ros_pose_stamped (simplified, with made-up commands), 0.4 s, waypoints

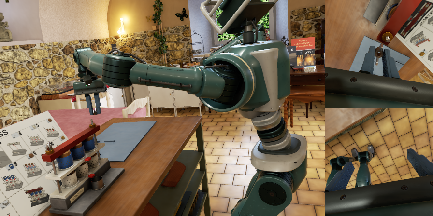R 349 -330 982, 0 0 -100, 0 -100 0, 110. L 527 324 1113, 1 -1 -100, 83 56 0, 17. Base. Camera -255 984 1341, 56 -79 -25, -83 -55 -13
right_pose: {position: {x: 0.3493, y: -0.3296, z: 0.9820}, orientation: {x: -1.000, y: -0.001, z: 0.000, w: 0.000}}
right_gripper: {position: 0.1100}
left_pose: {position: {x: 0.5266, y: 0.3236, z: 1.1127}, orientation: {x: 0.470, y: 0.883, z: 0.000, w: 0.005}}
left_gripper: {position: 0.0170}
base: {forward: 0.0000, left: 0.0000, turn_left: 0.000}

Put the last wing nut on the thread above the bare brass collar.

right_pose: {position: {x: 0.3494, y: -0.3295, z: 0.9820}, orientation: {x: -1.000, y: 0.000, z: 0.000, w: 0.000}}
left_pose: {position: {x: 0.5164, y: 0.3641, z: 1.1116}, orientation: {x: 0.462, y: 0.887, z: 0.000, w: 0.004}}
left_gripper: {position: 0.0091}
base: {forward: 0.0000, left: -0.0001, turn_left: 0.000}
